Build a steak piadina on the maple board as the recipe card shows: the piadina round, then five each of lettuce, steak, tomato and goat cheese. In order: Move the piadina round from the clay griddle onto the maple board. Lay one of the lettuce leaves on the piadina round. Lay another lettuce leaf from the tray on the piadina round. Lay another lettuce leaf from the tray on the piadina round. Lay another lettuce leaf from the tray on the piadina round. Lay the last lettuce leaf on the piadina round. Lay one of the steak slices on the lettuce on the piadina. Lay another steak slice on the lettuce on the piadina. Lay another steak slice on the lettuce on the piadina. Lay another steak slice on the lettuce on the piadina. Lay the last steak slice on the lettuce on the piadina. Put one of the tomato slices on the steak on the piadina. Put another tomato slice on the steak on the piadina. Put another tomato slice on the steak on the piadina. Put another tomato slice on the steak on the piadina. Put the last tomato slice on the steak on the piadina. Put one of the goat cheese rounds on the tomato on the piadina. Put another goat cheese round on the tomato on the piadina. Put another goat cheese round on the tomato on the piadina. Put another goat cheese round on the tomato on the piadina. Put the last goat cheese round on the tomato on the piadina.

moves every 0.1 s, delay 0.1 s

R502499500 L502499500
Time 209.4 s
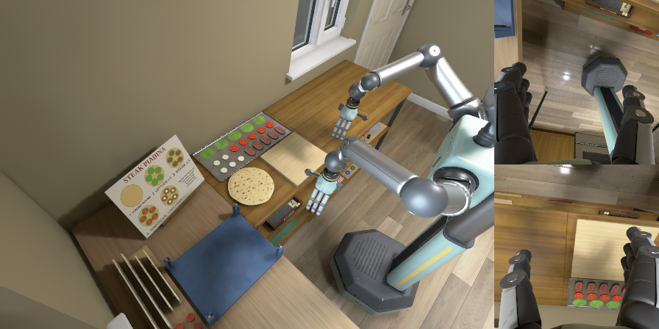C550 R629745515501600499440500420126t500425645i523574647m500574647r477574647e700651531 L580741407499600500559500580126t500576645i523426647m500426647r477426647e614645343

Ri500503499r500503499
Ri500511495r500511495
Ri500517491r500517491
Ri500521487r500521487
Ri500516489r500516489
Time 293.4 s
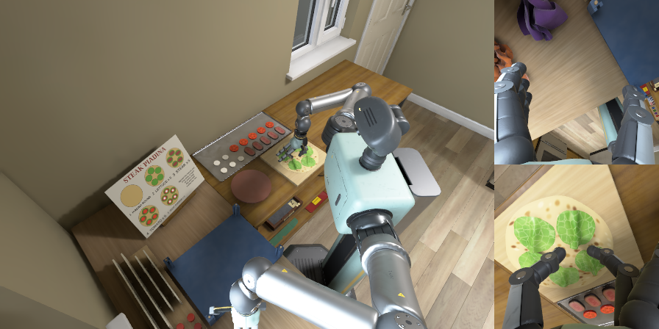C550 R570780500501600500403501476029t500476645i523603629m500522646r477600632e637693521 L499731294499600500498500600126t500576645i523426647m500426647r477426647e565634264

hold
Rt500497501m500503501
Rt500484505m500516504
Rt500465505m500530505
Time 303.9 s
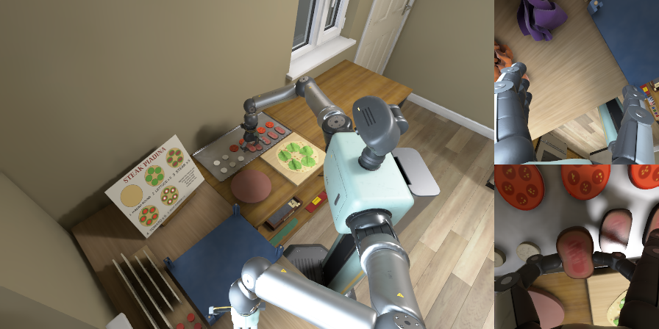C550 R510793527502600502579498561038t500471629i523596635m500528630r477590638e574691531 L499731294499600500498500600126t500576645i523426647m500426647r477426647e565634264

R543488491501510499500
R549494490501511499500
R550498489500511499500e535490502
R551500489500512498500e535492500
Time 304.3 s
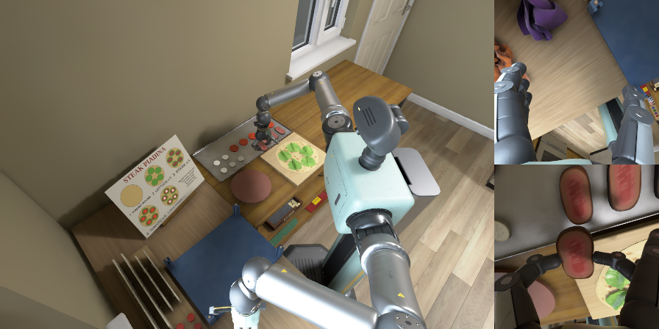C550 R529789523503600503587496548038t500471629i523596635m500528630r477590639e588685534 L499730294499600500498500600126t500576645i523426647m500426647r477426647e565634264

R549500489500512498500e535492498
R548502489500511498500
R546505490500510499500
R535511493500508499500
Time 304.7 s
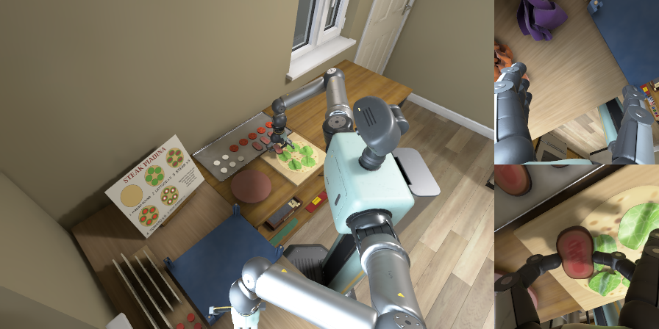C550 R550790519506600502594493532038t500471629i523596635m500527630r477590639e605681533 L499730294499600500498500600126t500576645i523426647m500426647r477426647e565634264

R524518495500505499500
R513518497500503499500
R504514500
R501507500
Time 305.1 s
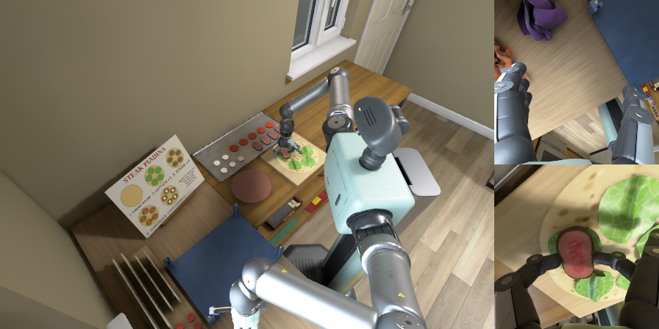C550 R559797517508600502596492525038t500471629i523596635m500528630r477590639e609679532 L499730294499600500498500600126t500576645i523426647m500426647r477426647e565634264

hold
R502499499
hold
hold
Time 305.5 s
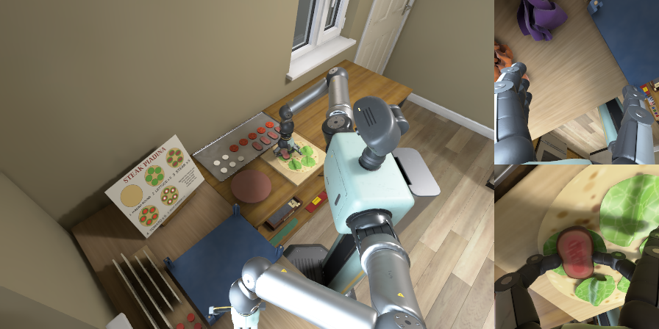C550 R559798517508600502596492525038t500471629i523596635m500527630r477590639e608679532 L499730294499600500498500600126t500576645i523426647m500426647r477426647e565634264

hold
R499500500
hold
hold
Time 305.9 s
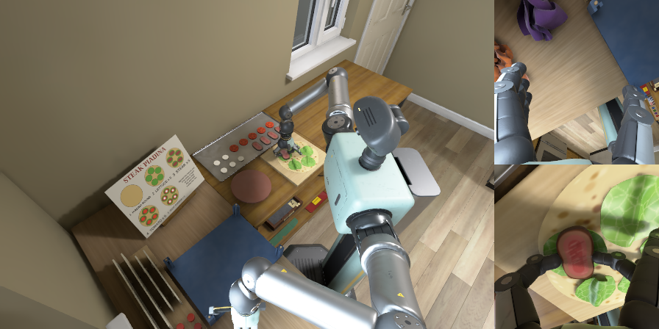C550 R559798517508600502596492525038t500471629i523596635m500528630r477590639e608679532 L499731294499600500498500600126t500576645i523426647m500426647r477426647e565634264

hold
R501500499t500502500i500501499m500497499r500501499
Rt500499500i500503497m500501500r500506496
R501500500t500496501i500504497m500504501r500511492
Rt500495501i500505496m500504501r500511491
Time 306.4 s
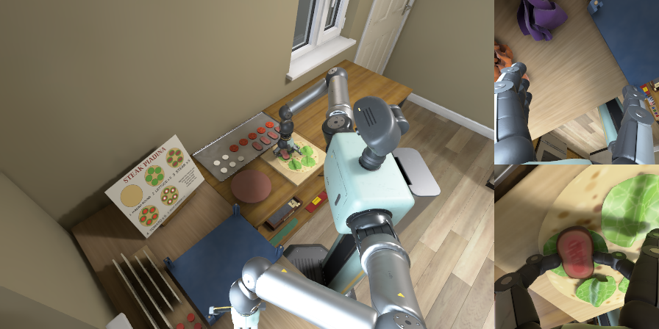C550 R559798517508600502596492525041t500471629i523595636m500529631r477594636e608680532 L499730294499600500498500600126t500576645i523426647m500426647r477426647e565634264

R501497500t500495501m500504501r500507494
R501494499i500504497m500502500
R501490499t500499500i500504496r500504497
R501486500r500503497e508500498
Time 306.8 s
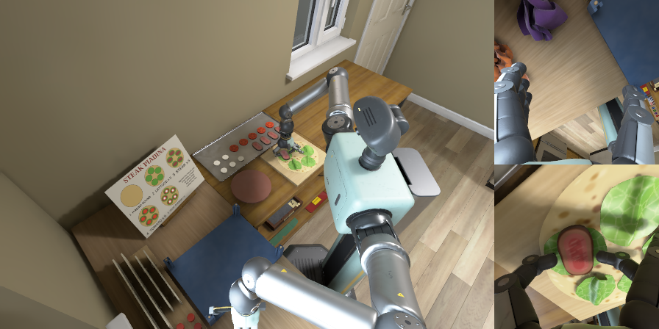C550 R559797517508600502596492525049t500466630i523599632m500533632r477601631e608679532 L499730294499600500498500600126t500576645i523426647m500426647r477426647e565634264

R497483502500498500500i500504496r500501499e506500499
R491482505500496500500i500503498e502501500
R479487512500493501500
R467493519500489501500i500503497
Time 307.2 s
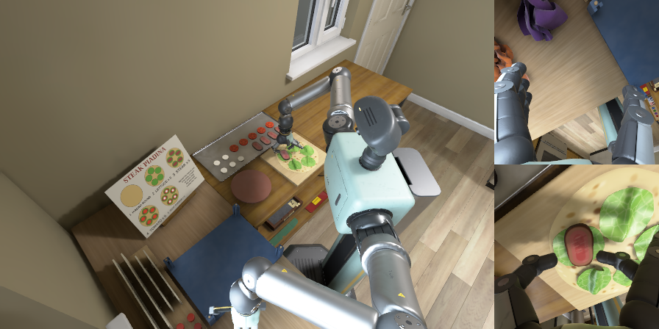C550 R555790519507600502595492529049t500466630i523600631m500533631r477603629e611679531 L499731294499600500498500600126t500576645i523426647m500426647r477426647e565634264

R458496523499487502500
R455498526499485502500
R455499526500485502500
R456501525500485502500
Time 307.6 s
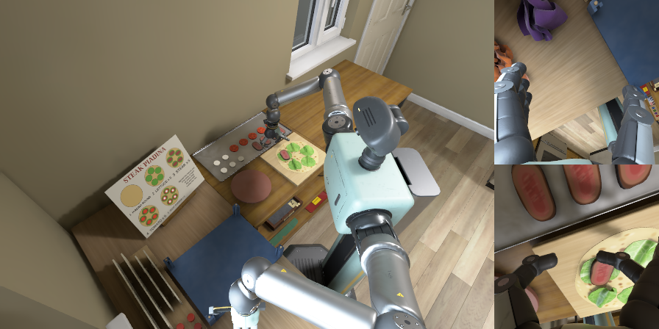C550 R537789530504600502587495549049t500466630i523602629m500533631r477602629e600682533 L499731294499600500498500600126t500576645i523426647m500426647r477426647e565635264

R461508522499487502500
R469515518499490501500
R482520511500494501500
R494521504501497501500
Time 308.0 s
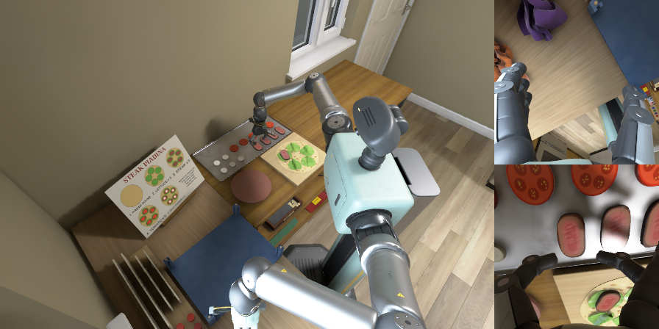C550 R520794539502600501577498564049t500466630i523603629m500533631r477602629e585687533 L499730294499600500498500600126t500576645i523426647m500426647r477426647e565635264

R500512500
R501503499
hold
hold
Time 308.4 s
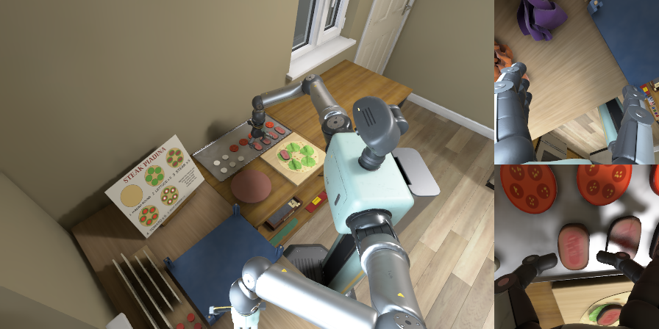C550 R520799540502600502576498565049t500466630i523603629m500533631r477602629e582689533 L499730294499600500498500600126t500576645i523426647m500426647r477426647e565635264

R500501499500503500500
R500504498500506500500
R500506497500508500500
R500508497500508500500
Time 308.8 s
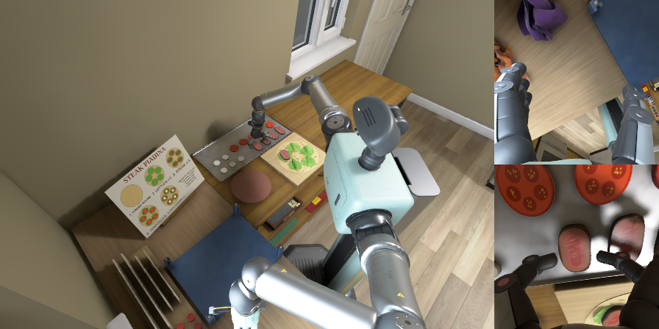C550 R519800539502600501580498560049t500466630i523603629m500533631r477602629e581690533 L499730294499600500498500600126t500576645i523426647m500426647r477426647e565635264

R500509498500505500500
R501509499500502500500
R501505499500501501500
Rt500499501
